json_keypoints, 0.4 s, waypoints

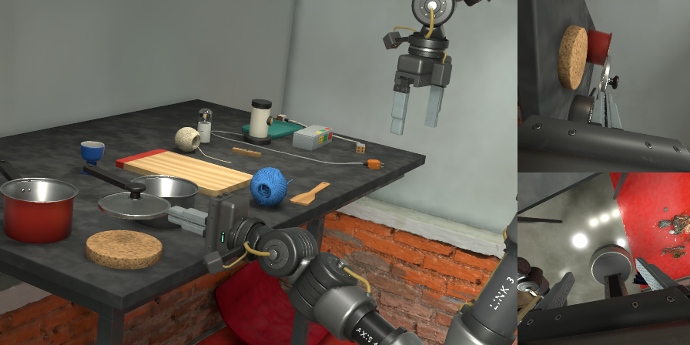R 457 -9 241, 0 0 -100, 0 -100 0, 110. L 661 358 80, 99 13 0, 0 0 100, 1. Camera -240 1331 555, 58 -76 -28, -77 -63 11
{"right": {"points": [457.2, -9.0, 361.2, 457.0, 56.0, 241.2, 457.1, -74.0, 241.2]}, "left": {"points": [541.8, 343.2, 79.9, 660.9, 358.2, 90.6, 660.9, 358.2, 69.3]}}

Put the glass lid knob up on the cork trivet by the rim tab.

{"right": {"points": [457.0, -9.0, 361.3, 456.9, 55.9, 241.3, 456.9, -74.1, 241.3]}, "left": {"points": [527.5, 372.2, 38.8, 646.5, 387.4, 49.4, 646.6, 387.4, 29.4]}}
